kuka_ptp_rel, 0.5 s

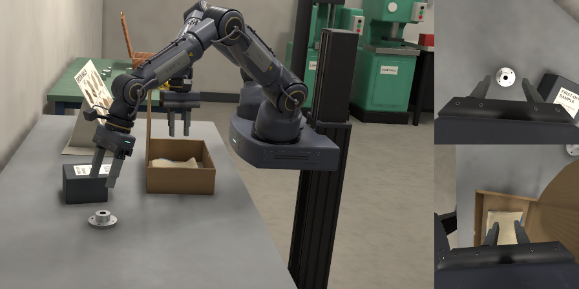R joints -38 69 29 65 -37 66 -31, 383 261 968, -3 13 -99, 97 24 0, 33. L joints 19 46 -21 64 -4 43 3, 583 536 922, 25 17 -95, 54 -84 0, 69. Torso joints 546. Base. Camera 500 1788 1392, -14 -95 -28, -99 13 8

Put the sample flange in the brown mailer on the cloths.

L: PTP_REL {A1 0.75, A2 1.73, A3 0.22, A4 2.32, A5 0.17, A6 -4.14, A7 0.04}
L: GRIP(69.1)
